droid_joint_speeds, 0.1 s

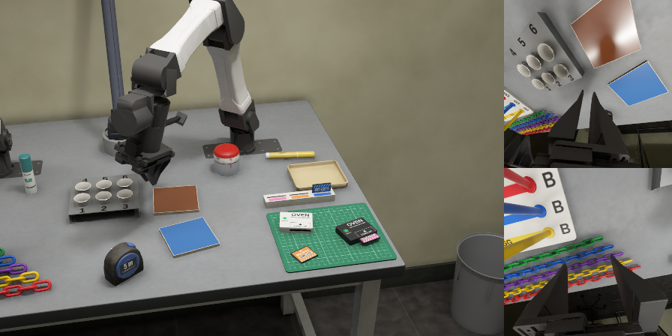R joints 0 29 69 85 88 1, 399 -293 119, -7 3 -100, 2 100 3, 75. L joints 38 17 89 63 79 -5, 319 60 101, 3 -27 -96, 69 70 -17, 16. Camera 1502 50 852, -83 16 -53, 19 98 0

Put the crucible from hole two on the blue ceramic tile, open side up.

[0.00, 0.00, 0.00, 0.00, 0.00, 0.00, 0.00, 0.47, 0.27, -0.17, -0.23, -0.10, -0.15, 0.79]
